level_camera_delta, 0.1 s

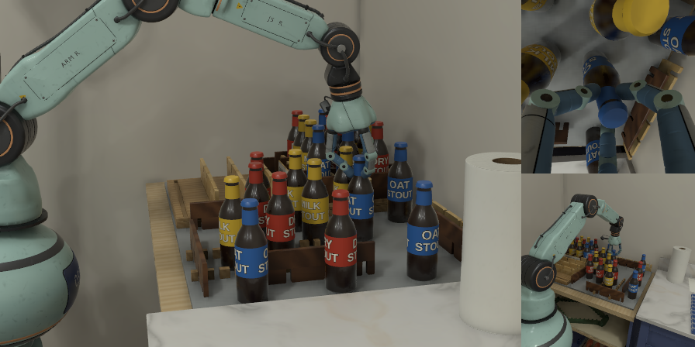R 184 358 1394, 18 98 10, 98 -17 -9, 20, tips 0 -18 145, 15 9 144, -16 9 145. Base. Camera 511, -1 25 97, 100 3 0

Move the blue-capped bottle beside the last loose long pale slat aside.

R500501500500500500496t500498500i501501500m499501500 B500500500
